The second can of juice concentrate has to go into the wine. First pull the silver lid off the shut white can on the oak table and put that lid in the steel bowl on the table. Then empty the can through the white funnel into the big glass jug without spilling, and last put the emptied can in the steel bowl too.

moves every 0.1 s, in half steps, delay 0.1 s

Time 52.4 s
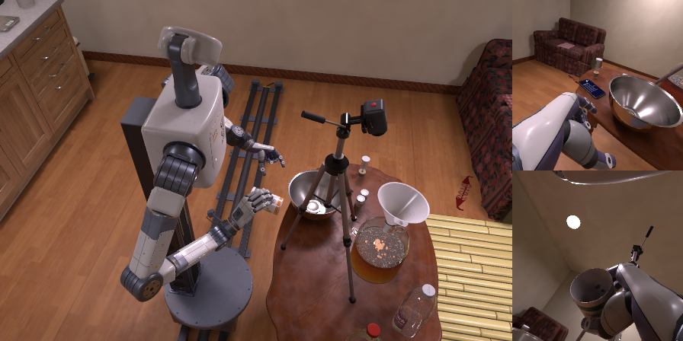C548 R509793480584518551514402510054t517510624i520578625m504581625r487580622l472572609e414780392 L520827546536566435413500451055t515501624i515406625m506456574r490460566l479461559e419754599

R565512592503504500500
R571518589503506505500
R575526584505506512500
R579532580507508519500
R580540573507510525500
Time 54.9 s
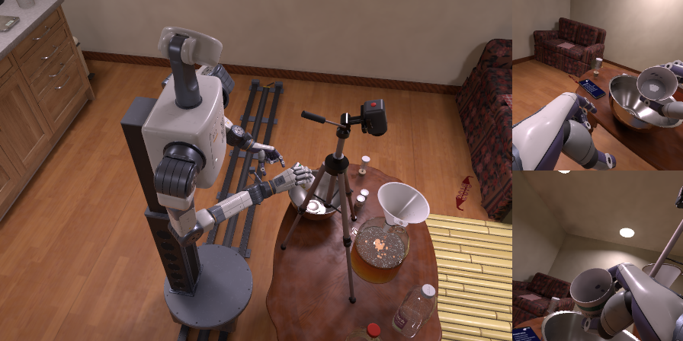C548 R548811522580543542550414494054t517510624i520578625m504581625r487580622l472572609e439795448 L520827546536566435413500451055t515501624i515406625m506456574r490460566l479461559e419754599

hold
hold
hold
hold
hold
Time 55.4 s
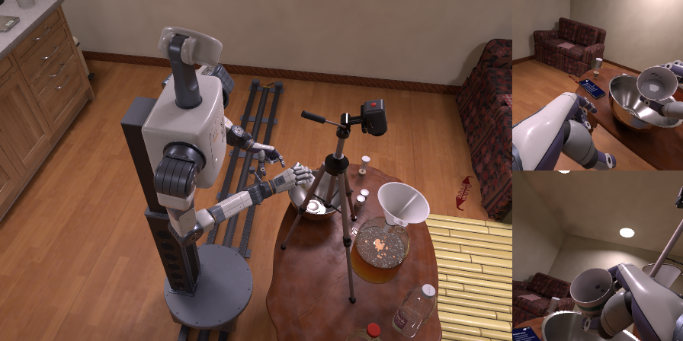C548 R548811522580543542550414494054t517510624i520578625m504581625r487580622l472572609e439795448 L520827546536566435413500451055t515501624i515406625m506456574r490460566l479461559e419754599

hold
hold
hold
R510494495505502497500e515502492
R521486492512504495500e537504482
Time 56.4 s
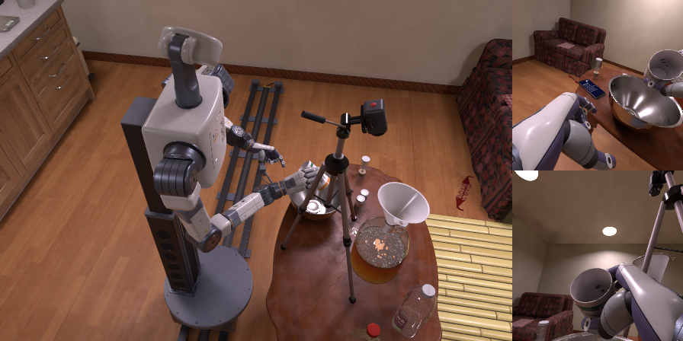C548 R560804517583527549546417469054t517510624i520578625m504581625r487580622l472572609e455795442 L520827546536566435413500451055t515501624i515406625m506456574r490460566l479461559e419754599

R538488491537492522500e544494477
R528492498533490529500e531494477
R521496503530490532500e524494479
R512502508525490535500e516496482
R508504509519490538500e502500491
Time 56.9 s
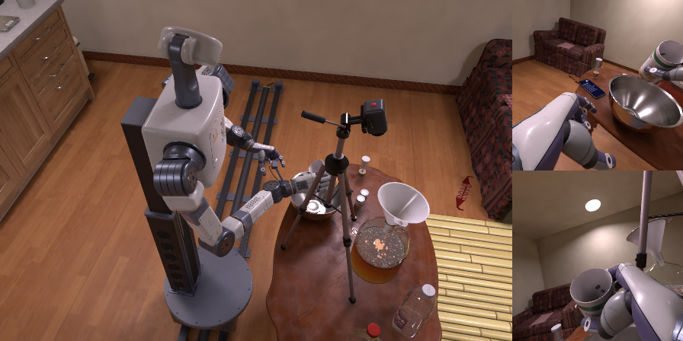C548 R568802516573528563565443450054t517510624i520578625m504581625r487580622l472572609e466794436 L520827546536566435413500451055t515501624i515406625m506456574r490460566l479461559e419754599

R502506513514490542500e496502499
R499508513510492543500e510496495
R497512513504494544500e522492490
R495514509499498547500
R493516508494500546500
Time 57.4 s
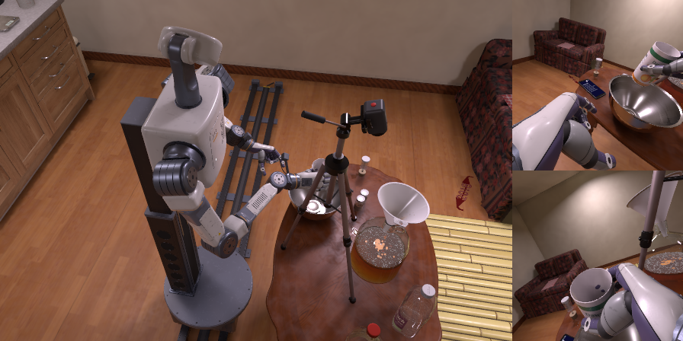C548 R568804520554545571584477450054t517510624i520578625m504581625r487580622l472572609e469793434 L520827546536566435413500452055t515501624i515406625m506456574r490460566l479461559e419754599

R493514505489502543500e546484496
R494516498484504542500e566474489
R497518492481506539500e569470491
R498528487481506534500e540482509
R499540489483506525500e506498527
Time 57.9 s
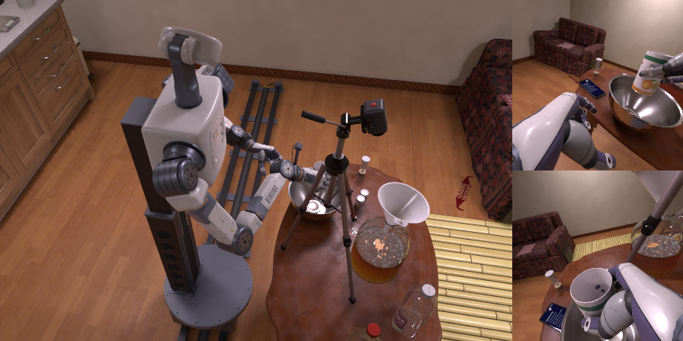C548 R566809519537568563586502448054t517510624i520578625m504581625r487580622l472572609e481788433 L520827546536566435413500451055t515501624i515406625m506456574r490460566l479461559e419754599

R498560493490504515500e495502517
R498574499e506496500
R500580497499502502500e518490489
R501576498e522488490
R500562500e519490493
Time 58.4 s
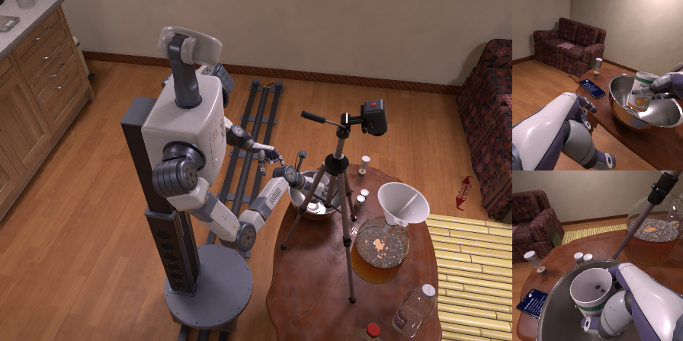C548 R565828518529577556583508445054t517510624i520578625m504581625r487580622l472572609e484787435 L520827546536566435413500451055t515501624i515406625m506456574r490460566l479461559e419754599

R500546500e515492498
R498532499e511494499
R500524500e508494499
R500518500e507496501
R500512500e504496501
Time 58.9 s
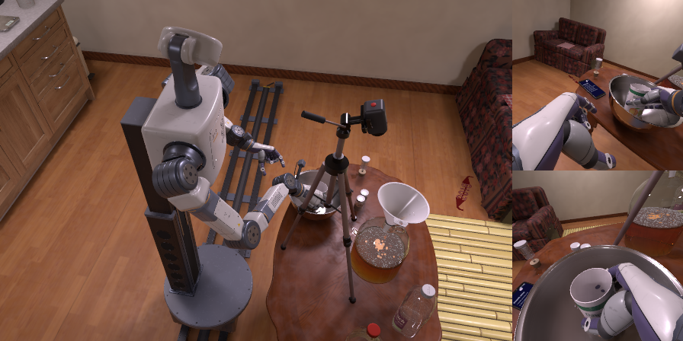C548 R565838517530577556583508445054t517510624i520578625m504581625r487580622l472572609e488785434 L520827546536566435413500451055t515501624i515406625m506456574r490460566l479461559e419754599

hold
hold
R500500500
hold
hold
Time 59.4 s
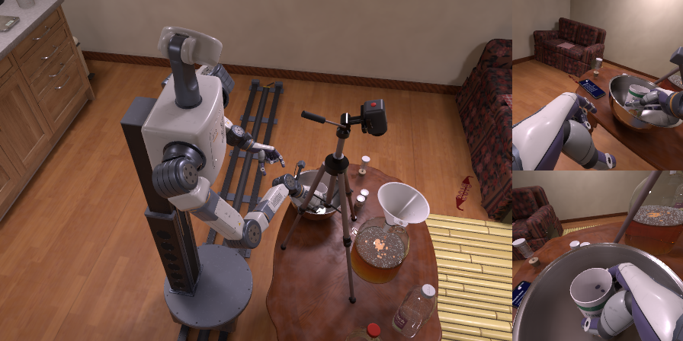C548 R565839518529577556583508445054t517510624i520578625m504581625r487580622l472572609e488784434 L520827546536566435413500452055t515501624i515406625m506456574r490460566l479461559e419754599

hold
hold
hold
hold
hold
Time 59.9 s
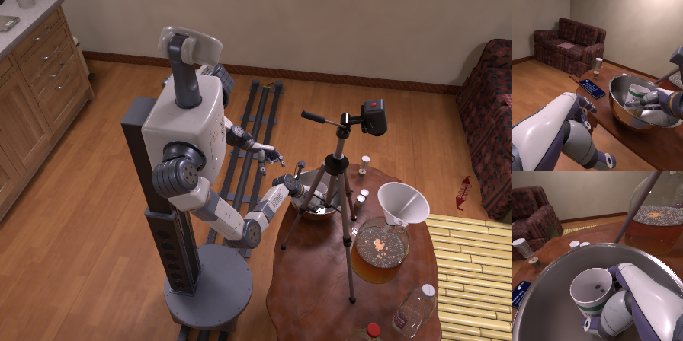C548 R565839517529577556583508445054t517510624i520578625m504581625r487580622l472572609e488784434 L520827546536566435413500451055t515501624i515406625m506456574r490460566l479461559e419754599

hold
hold
Rt501528495i500483497m500491498r500497500
Rt500505500i500497500m500498500r500499500
Rt500498500i500502500m500502500r500502500l500502500
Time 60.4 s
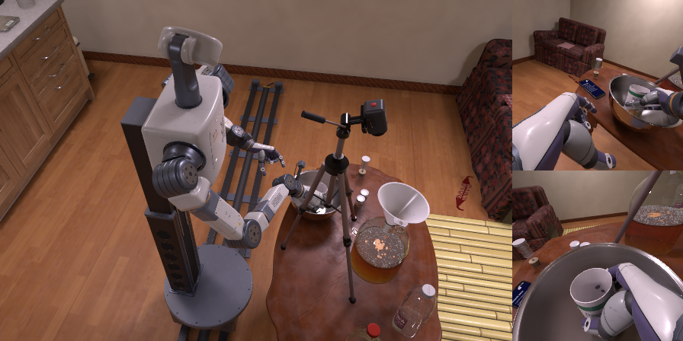C548 R565839517529577556583508445055t517510624i520578625m504581625r487580622l472572609e488784434 L520827546536566435413500451055t515501624i515406625m506456574r490460566l479461559e419754599

Rt500497500i500504500m500504500r500504500l500504500
Rt500493499i500508500m500508500r500509500l500512500
Rt499484499i500519500m500517500r500516500l499523497
Rt499489500i500515500m500512500l500520496
Rt499495500i501508499r501508500
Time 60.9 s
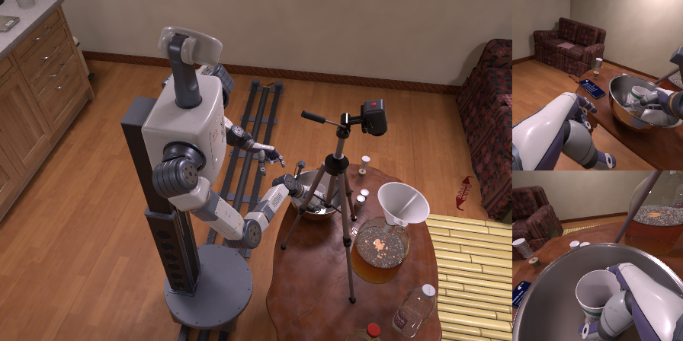C548 R565839517529577556583508445081t516497624i520593626m504594626r487592622l471590609e488784434 L520827546536566435413500451055t515501624i515406625m506456574r490460566l479461559e419754599

Rt499502500
Rl501500500
R500498500l501499501
R500488500
R500474497l500501500e490506494
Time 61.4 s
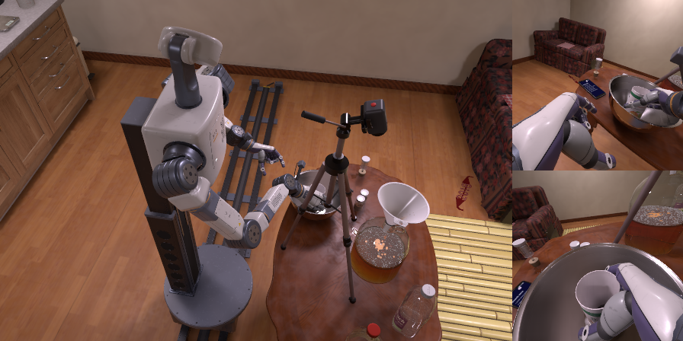C548 R565839517529577556583508445085t515497624i521596625m503597626r488597622l473597606e488784434 L520827546536566435413500451055t515501624i515406625m506456574r490460566l479461559e419754599

R498454496e478512494
R497440495e473516497
R497426495e472516502
R495422493e476512503
R494424495501498496500e483508498
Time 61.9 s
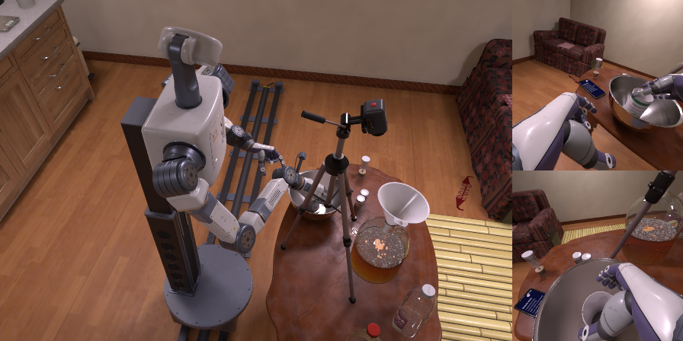C548 R564824516529577556583509445085t515497624i521596625m503597626r488597622l473597606e484787434 L520827546536566435413500451055t515501624i515406625m506456574r490460566l479461559e419754599

R487434494505496491500t500493500i500508500m500508500r500508500l499507497e482508487
R474446493509494487500t500491499i500510499m500510500l499508496
R453458496513492482500r500508500
R432472496516488479500
R415482497517486480500
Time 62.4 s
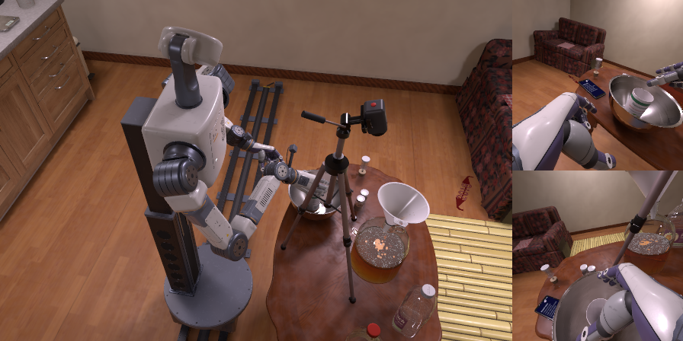C548 R557809515534570563586503450096t515488623i521603625m503606626r488606622l472604602e477790429 L520827546536566435413500452055t515501624i515406625m506456574r490460566l479461559e419754599

R402486496516486482500
R403488498515488486500
R412490497512488489500
R428492498511490491500
R449494498507492492500
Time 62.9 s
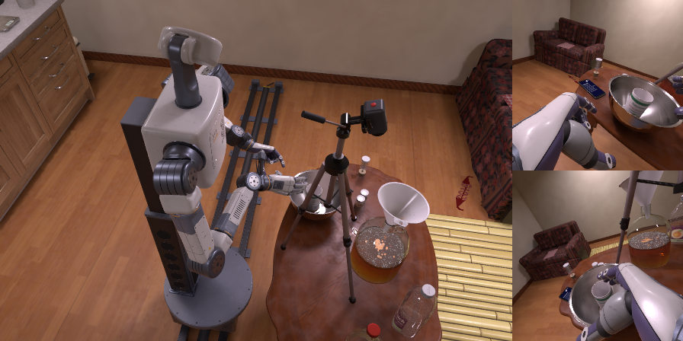C548 R533804514535556575592496460096t515488623i521603625m503606626r488607622l472605602e459793416 L520827546536566435413500452055t515501624i515406625m506456574r490460566l479461559e419754599

R469498499
R487500499503498500500
hold
hold
hold
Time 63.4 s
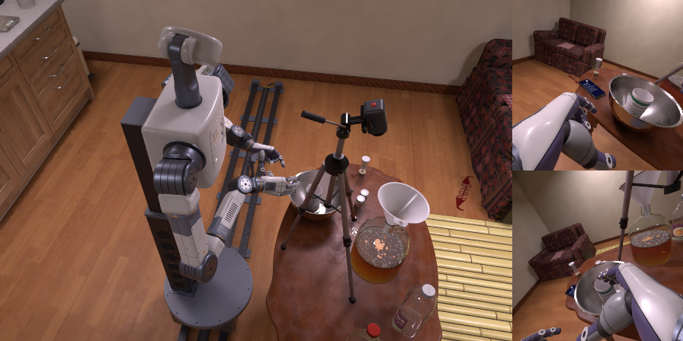C548 R527804514534553578593495463096t515488623i521603625m503606626r488607622l472605602e453793412 L520827546536566435413500451055t515501624i515406625m506456574r490460566l479461559e419754599

hold
hold
hold
hold
hold
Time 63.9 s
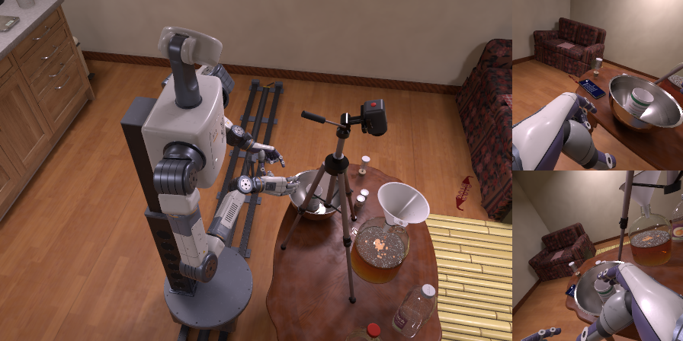C548 R527804514534553578593495463096t515488623i521603625m503606626r488607622l472605602e453793412 L520827546536566435413500451055t515501624i515406625m506456574r490460566l479461559e419754599

hold
hold
hold
hold
hold
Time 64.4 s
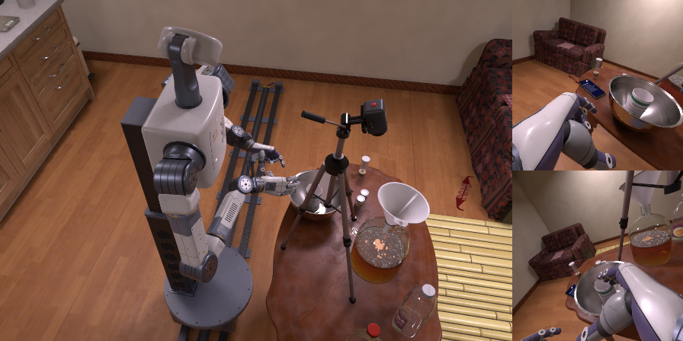C548 R527804514534553578593495463096t515488623i521603625m503606626r488607622l472605602e453793412 L520827546536566435413500451055t515501624i515406625m506456574r490460566l479461559e419754599

hold
hold
hold
hold
hold
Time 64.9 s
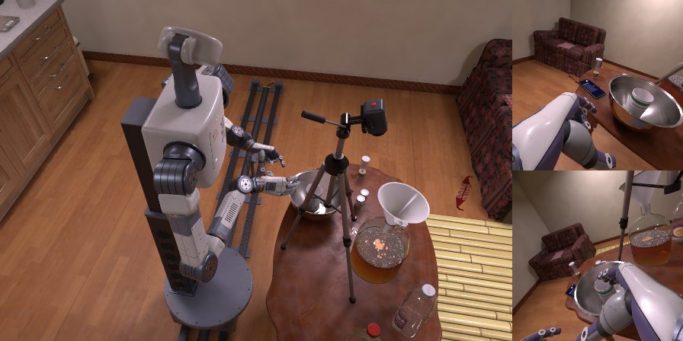C548 R527804514534553578593495463096t515488623i521603625m503606626r488607622l472605602e453793412 L520827546536566435413500451055t515501624i515406625m506456574r490460566l479461559e419754599

hold
hold
hold
hold
hold
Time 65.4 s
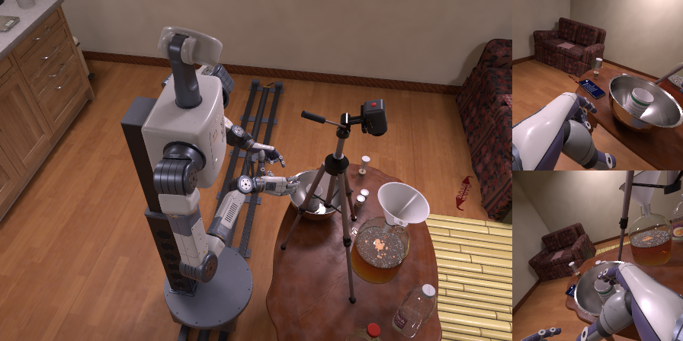C548 R527804514534553578593495463096t515488623i521603625m503606626r488607622l472605602e453793412 L520827546536566435413500451055t515501624i515406625m506456574r490460566l479461559e419754599

done
